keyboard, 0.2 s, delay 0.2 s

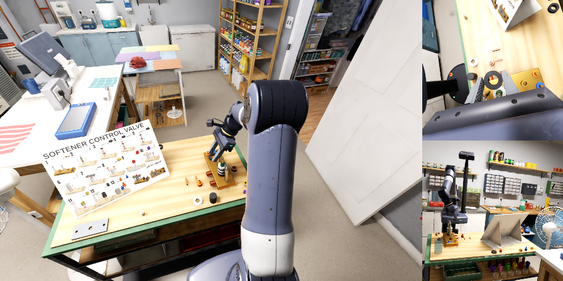R 10 567 521, -45 88 -15, -31 1 95, 41. Base. Camera 759, 0 68 73, 100 0 0

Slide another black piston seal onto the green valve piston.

> d9 f17 w2 x10
